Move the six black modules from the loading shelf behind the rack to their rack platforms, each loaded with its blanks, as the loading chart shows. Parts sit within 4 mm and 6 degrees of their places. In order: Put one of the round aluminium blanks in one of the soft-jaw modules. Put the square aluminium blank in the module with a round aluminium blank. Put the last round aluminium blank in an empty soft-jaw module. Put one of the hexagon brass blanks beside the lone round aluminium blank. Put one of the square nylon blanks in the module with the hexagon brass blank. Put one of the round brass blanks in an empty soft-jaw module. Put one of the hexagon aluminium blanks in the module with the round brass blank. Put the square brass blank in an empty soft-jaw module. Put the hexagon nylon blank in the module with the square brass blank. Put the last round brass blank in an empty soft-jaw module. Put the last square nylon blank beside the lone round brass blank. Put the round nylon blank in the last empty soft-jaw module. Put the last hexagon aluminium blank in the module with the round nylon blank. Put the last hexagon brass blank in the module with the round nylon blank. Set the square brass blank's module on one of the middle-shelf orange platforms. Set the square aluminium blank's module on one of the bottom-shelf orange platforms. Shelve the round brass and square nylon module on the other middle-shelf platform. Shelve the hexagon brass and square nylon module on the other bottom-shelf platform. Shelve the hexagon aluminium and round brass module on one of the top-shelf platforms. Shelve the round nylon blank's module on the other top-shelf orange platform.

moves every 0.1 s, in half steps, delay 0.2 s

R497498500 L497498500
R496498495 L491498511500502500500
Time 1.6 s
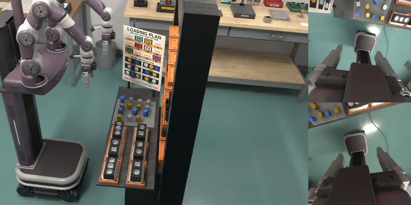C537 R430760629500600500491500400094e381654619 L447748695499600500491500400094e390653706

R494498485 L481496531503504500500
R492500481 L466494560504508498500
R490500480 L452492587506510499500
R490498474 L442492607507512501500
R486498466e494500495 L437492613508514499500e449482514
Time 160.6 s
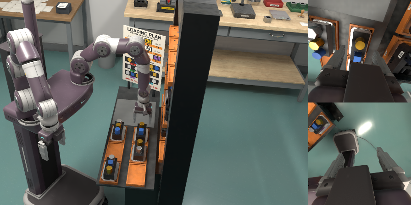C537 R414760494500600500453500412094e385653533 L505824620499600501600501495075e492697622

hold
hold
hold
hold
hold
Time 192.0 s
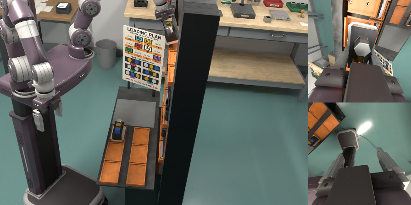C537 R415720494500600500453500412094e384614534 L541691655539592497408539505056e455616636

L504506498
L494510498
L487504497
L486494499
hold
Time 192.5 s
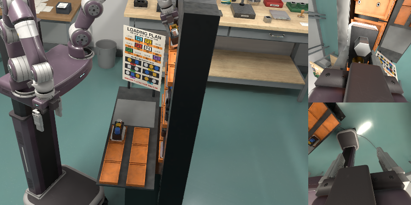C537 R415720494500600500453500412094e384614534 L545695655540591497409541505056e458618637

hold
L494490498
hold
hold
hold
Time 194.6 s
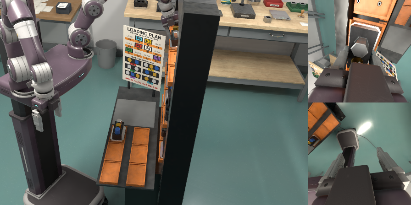C537 R414720494500600500453500412094e384614534 L547698655540592498408540504059e462620637

L502508497498500499514
L501506498500500497510
L496498499
L490486500498500499506
L484474501498500499514
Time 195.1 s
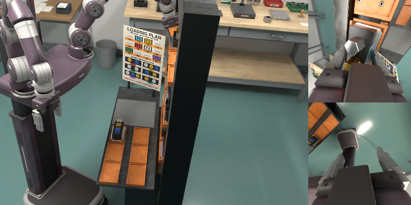C537 R414720494500600500453500412094e384615534 L548700654540591498409540504070e462620637

L477458500
L474448500
L480462500
hold
hold
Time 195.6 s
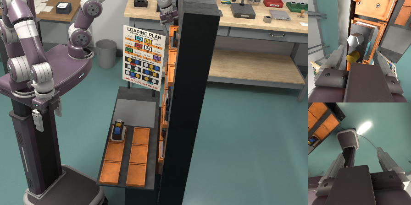C537 R414720494500600500453500412094e384614534 L543690655542591498409542504084e456616636

hold
hold
L498498499
L500498500
L502500501
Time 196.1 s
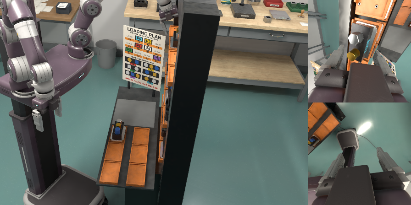C537 R414720494500600500453500412094e384614534 L543690655541591498409541504084e456616636

hold
hold
hold
L474494500
L446490501
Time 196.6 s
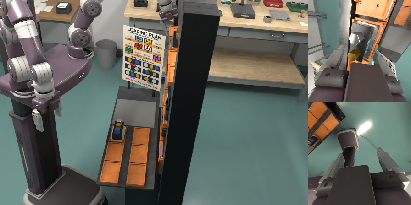C537 R414720494500600500453500412094e384614534 L544690655541591498409541504084e457617636

L416484503
L394486503500500503500
L383508498499500507500
L387540488500500513495
L410578478501500521500
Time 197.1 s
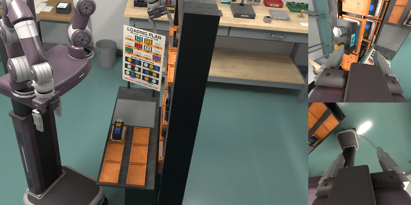C537 R414720494500600500453500412094e384614534 L525688656541591498409541504084e443611634

L435608470502500527495
L450624466501500528500
L453626466501500528500
L450624466504500528500
L449622465506500528500
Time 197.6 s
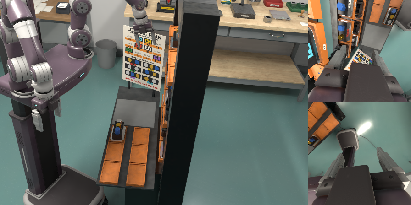C537 R414720494500600500453500412094e384614534 L504717648520598499402520504074e444613633

L450622464504500524500
L455620463499500517500
Re500502500 L455620463497500510500e596564504
L457620464
L457622464
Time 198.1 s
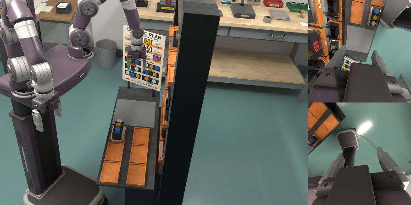C537 R414720494500600500453500412094e384615534 L491750638500600501400500505074e468626634

L459620465
L459618465
L460620464
L460620464
L459622465498500499500
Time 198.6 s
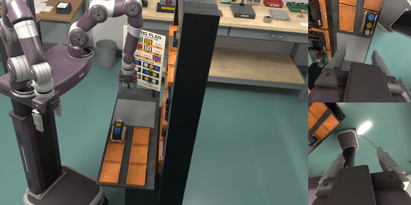C537 R414720494500600500453500412094e384615534 L480782629499600501400499505074e489656629

L460622466e530640458
Re500500500 L466620469
L478616480
L489606491
L497582498
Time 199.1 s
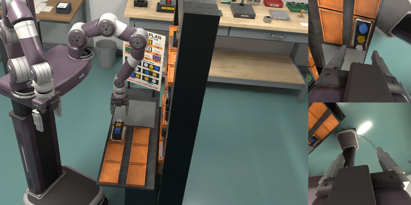C537 R414720494500600500453500412094e384615534 L471815621499600500400499505074e495692618

L500554500
L500528500
hold
hold
hold
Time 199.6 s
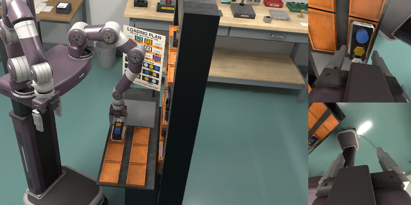C537 R414720494500600500453500412094e384615534 L470829620500600500400500505074e493705618

L499518502
L499538502
L500546500
L500540500
L497524500
L497508500
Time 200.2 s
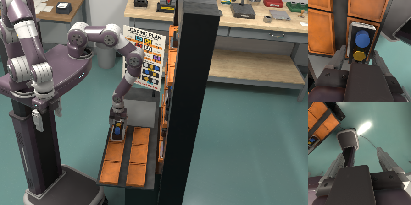C537 R414720494500600500453500412094e384615534 L470836620500600500400500505074e491713618

L500500500
L500498500500500500460
L500498500500500500460
L499498502500500500460
L499498502500500500490
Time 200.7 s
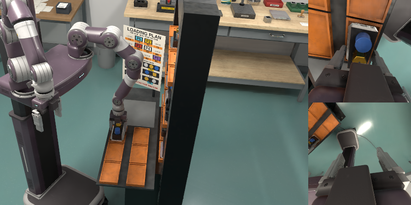C537 R414720494500600500453500412094e384615534 L470839620500600500400500505058e491714618

L499498502500500500490
L499498502500500500490
Re500498500 Le510502497
L499496502
L497482500
L498462499
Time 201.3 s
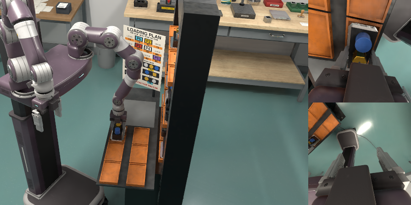C537 R414720494500600500453500412094e384615534 L470839620499600500400499505056e492715618

L500430500
L504396498
Re500500500 L511376499e524390496
Re500502500 L520372498e518380496
Re500504500 L525376497e503374500
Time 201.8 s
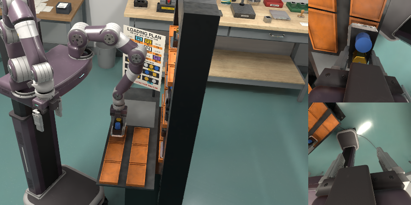C537 R415720494500600500453500412094e384615534 L471822620500600500400500505056e496696617

L528376496
L530372498
L530370498
L528370496
L528374496
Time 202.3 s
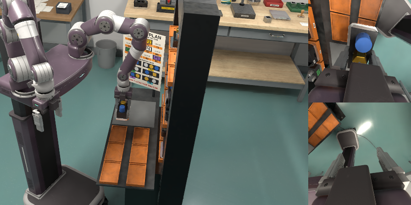C537 R415720494500600500453500412094e383615534 L479789620499600500400499505056e493660618

L522398497500500497500
L517426498501500496500
L512442497
L515440497500500497500
L515438497498500496500
